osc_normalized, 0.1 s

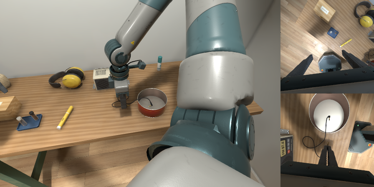R 397 -373 52, 0 0 -100, -70 71 0, 5. L 602 -23 259, 0 0 -100, 0 -100 0, 128. Camera 101 -70 536, 40 -59 -70, -83 -56 0

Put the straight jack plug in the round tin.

[-0.016, -0.033, 0.113, 0.000, 0.000, 0.000, 0.99, 0.000, 0.000, 0.000, 0.000, 0.000, 0.000, -1.00]
